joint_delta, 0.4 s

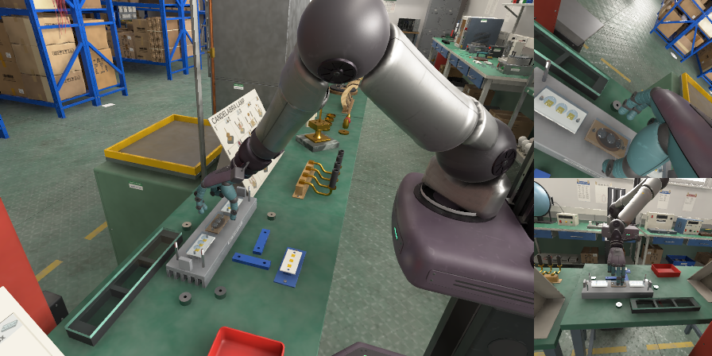R joints -40 60 -54 114 -54 -38 81, 555 -6 905, 3 0 -100, 100 -1 3, 68, tips 15 5 125, 24 88 126, 6 88 126, -10 40 66, -21 39 60. Torso joints 752. Base. Camera 258 587 1376, 24 -84 -49, -95 -30 4

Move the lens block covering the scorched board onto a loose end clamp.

R504521509495527494486491t500510500i500496500m500495499r500501499l500500499 B500500500
